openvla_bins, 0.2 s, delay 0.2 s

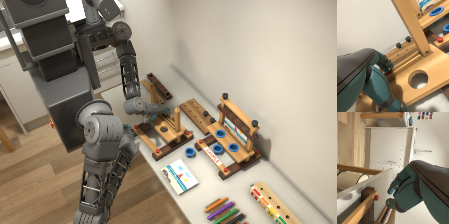R -189 104 1606, 41 -14 90, -87 -34 35, 10, tips 15 34 124, 21 59 125, 4 59 126, -12 60 122. L -41 45 1649, 12 62 78, -79 53 -30, 80, tips 16 1 125, 24 -94 126, 6 -94 126, -10 -43 56. Base. Camera 1366, -3 -68 -73

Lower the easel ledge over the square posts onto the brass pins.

128 128 128 128 128 128 26 128 128 128 128 128 128 128 128 128 128 128 128 128 129 129 128 128 128 174 128 128 128 128 128 128 128 128 128 128 128 128 128 128 128
